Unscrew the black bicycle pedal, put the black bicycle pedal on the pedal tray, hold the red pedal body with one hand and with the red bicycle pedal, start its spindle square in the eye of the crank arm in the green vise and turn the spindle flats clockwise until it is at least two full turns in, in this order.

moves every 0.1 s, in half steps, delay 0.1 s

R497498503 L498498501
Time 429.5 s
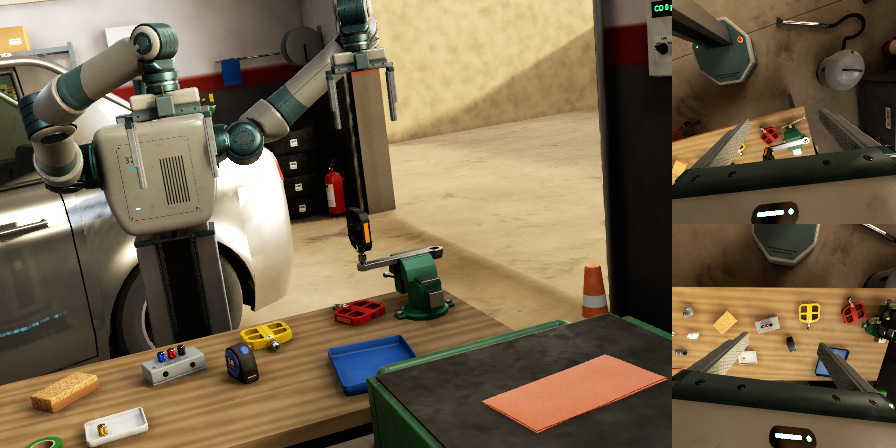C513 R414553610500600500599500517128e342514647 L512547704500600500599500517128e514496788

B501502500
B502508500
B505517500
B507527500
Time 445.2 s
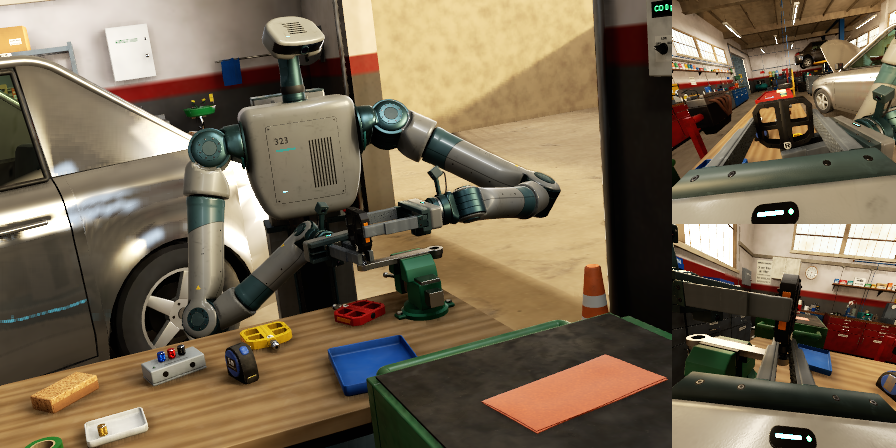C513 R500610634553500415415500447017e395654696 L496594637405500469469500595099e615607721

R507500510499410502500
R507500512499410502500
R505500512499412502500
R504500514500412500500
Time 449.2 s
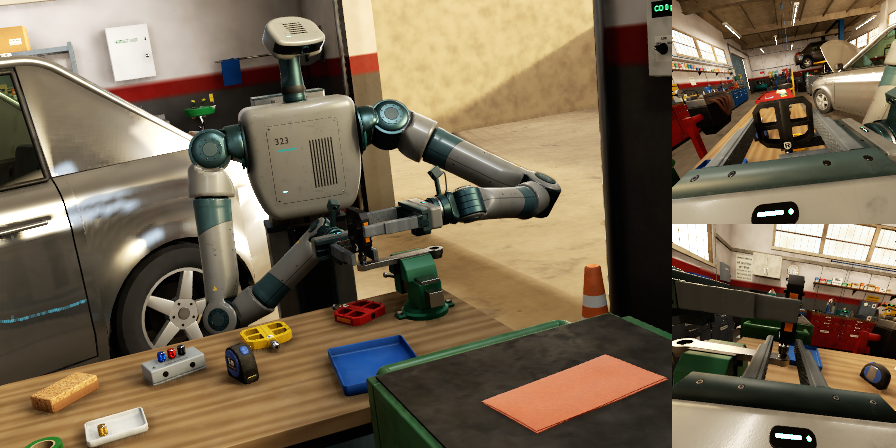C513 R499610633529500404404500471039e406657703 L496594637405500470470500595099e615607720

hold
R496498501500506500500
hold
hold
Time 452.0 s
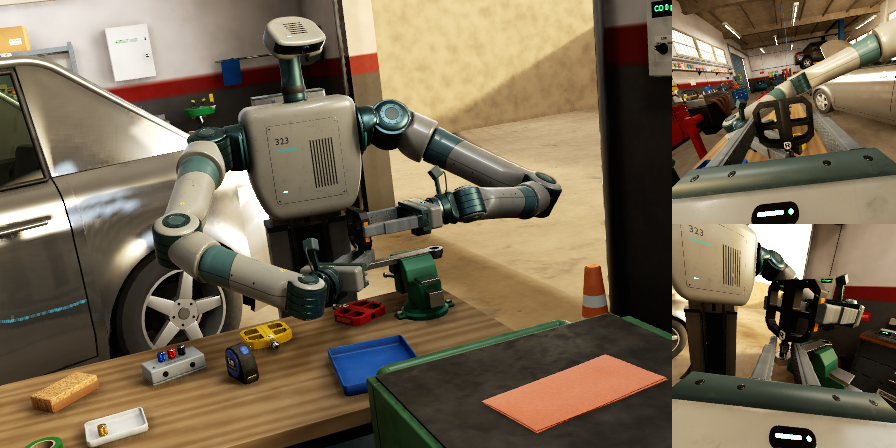C513 R499610641542500591591500458039e405586629 L496594637405500470470500595099e615607721

R501500502498520499500
R504498499500544500500
R507498498500566500500e347512528
R506498493500582500500
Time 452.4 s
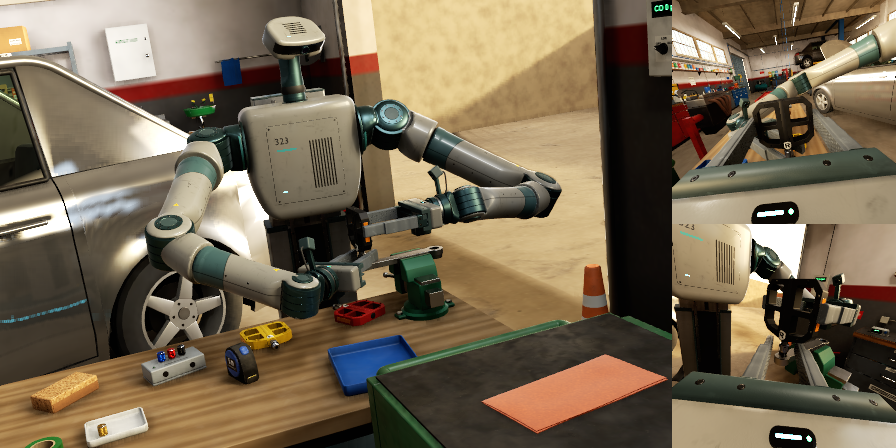C513 R500610641553500585585500447039e399586629 L496594637405500470470500595099e615607721

R507496491500592500500
R505498489500596500500
R503496488501596498500e350540585
R501498488501596498500
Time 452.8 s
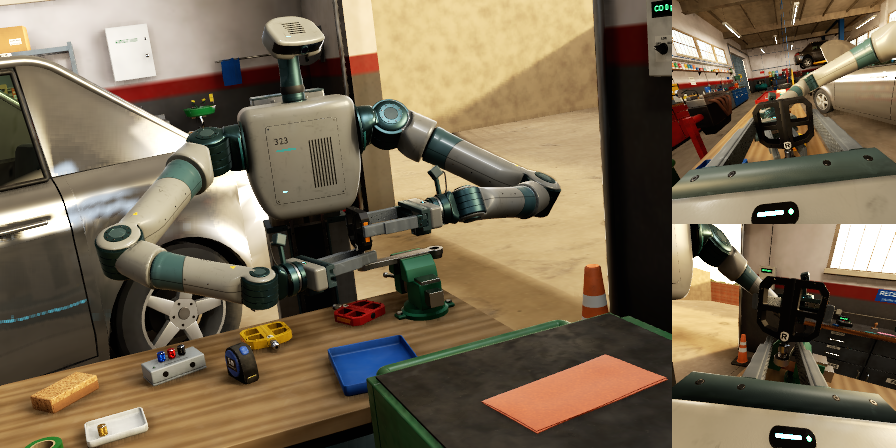C513 R502610640587500549549499413039e370590638 L496594637405500470470500595099e615607721

R499498487500594500500
R497500487502592501500
R497498487502592501500
R495500488500592500500
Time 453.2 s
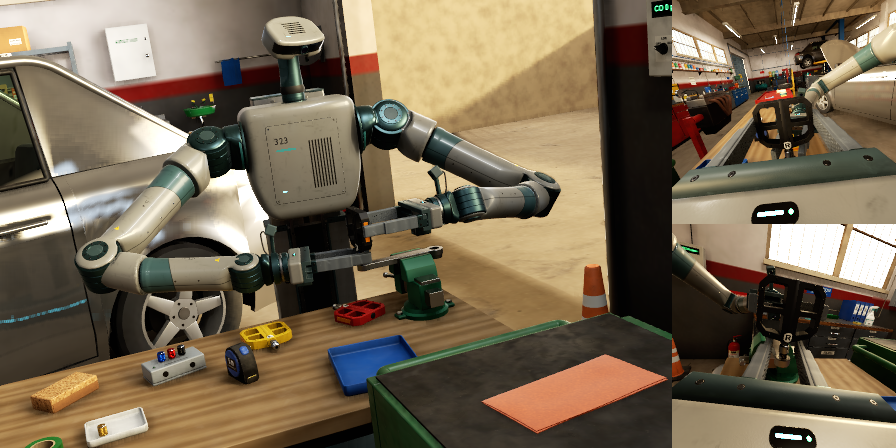C513 R503610637600500493493500400039e352605656 L496594637405500470470500595099e615607721

R493498488501594498500
R489498487501596498500
R487496486501598498500
R485496487501600498500
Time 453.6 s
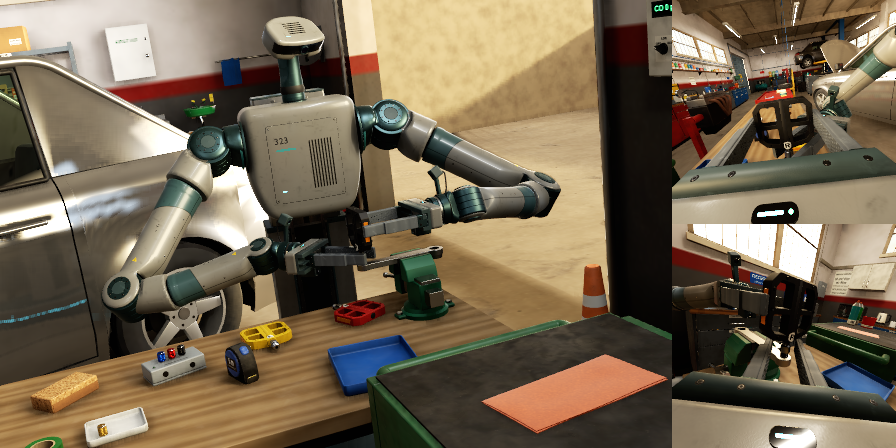C513 R502610636587500451451499413039e358625669 L496594637405500470470500595099e615607721

R484496489501600498500
R482498491501600496500
R483500495501594498500
R484500500501582498500
